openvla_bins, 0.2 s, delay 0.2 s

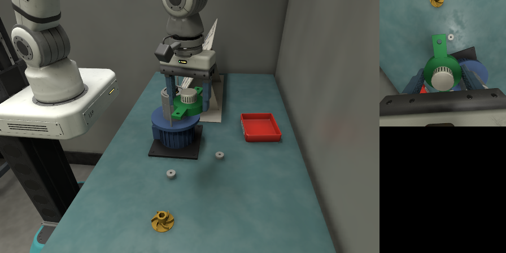R -2 -57 572, 3 82 57, -93 -19 32, 73. Base. Camera 491, -3 -82 -57

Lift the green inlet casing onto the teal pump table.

133 163 142 128 140 136 147 128 128 128
